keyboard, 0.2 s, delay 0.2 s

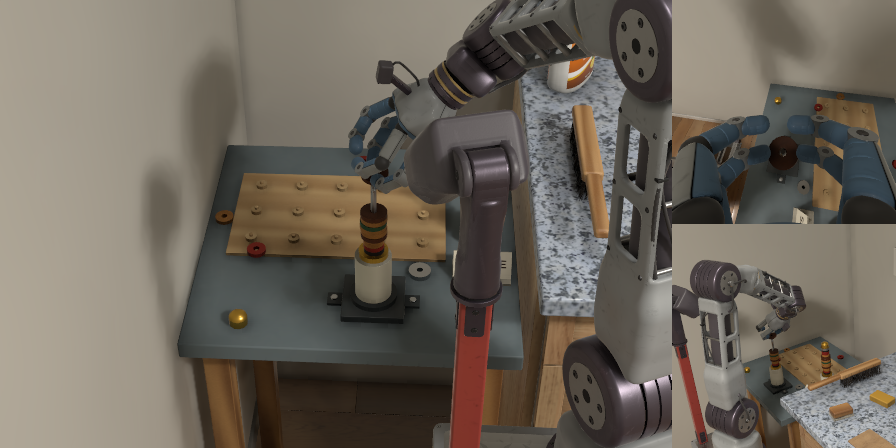R 12 880 1180, -70 71 -7, -10 -1 99, 16, tips 19 -21 129, 18 11 128, -18 21 130, -18 -23 131. Camera 1118, -1 64 77, 100 2 0

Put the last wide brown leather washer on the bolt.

> f8 x1
